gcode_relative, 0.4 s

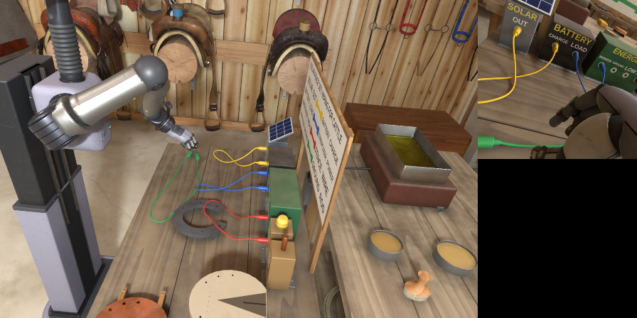R 358 168 95, 18 35 -92, 93 -37 4, 16, tips 12 19 105, 13 59 105, 5 36 62, -8 34 56. Base. Camera 564 -913 759, -1 84 -54, 100 6 7

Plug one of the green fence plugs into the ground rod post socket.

G91 G1 X-19.1 Y31.8 Z-27.4 A2.3 B0.9 C6.4 S15.8
